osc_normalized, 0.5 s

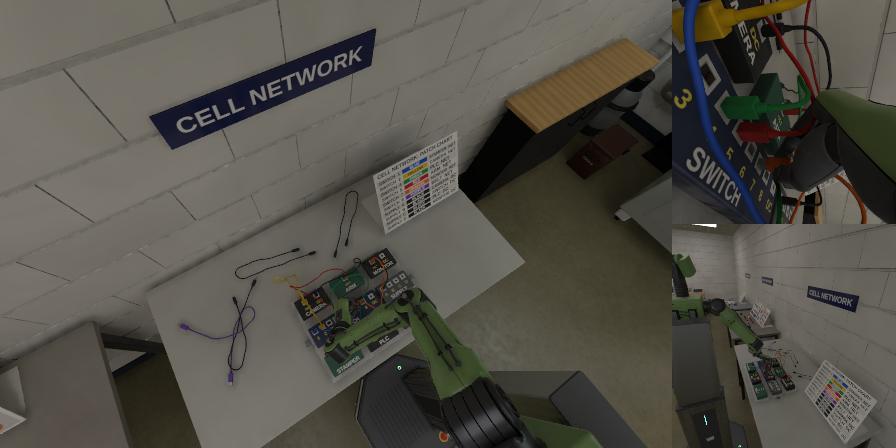R 57 -509 922, -73 3 -68, -9 -99 6, 0, tips 11 36 124, 17 57 126, 7 45 63, -10 43 55. Base. Camera 257 -370 2116, -24 -35 -91, -85 53 2

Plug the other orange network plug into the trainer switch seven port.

[-0.008, 0.030, -0.049, 0.014, -0.013, -0.019, 0.99, 0.010, 0.073, -0.051, 0.019, -0.068, -0.060, 0.000, 0.000, 0.000, 0.000, 0.000, 0.000, 0.000, 0.000, 0.000]
